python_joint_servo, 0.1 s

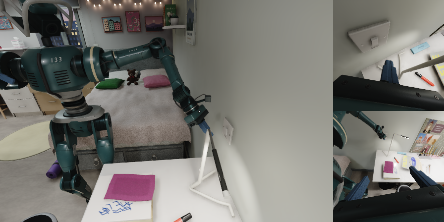R joints 56 29 -16 135 -86 90 -13, 327 -49 525, 17 85 -50, 94 0 33, 110. L joints 6 104 -41 90 -123 31 74, 394 705 251, 44 50 -75, 73 -69 -3, 0. Torso joints 468. Camera 916 472 655, -88 9 -46, 12 99 -4
right.servo_j([0.985, 0.510, -0.274, 2.350, -1.498, 1.571, -0.233])
right.gripper.move(0.110)
left.servo_j([0.096, 1.823, -0.714, 1.569, -2.153, 0.539, 1.286])
left.gripper.move(0.000)
torso.move(0.468)

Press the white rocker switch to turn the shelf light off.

left.servo_j([0.133, 1.781, -0.671, 1.565, -2.288, 0.715, 1.462])
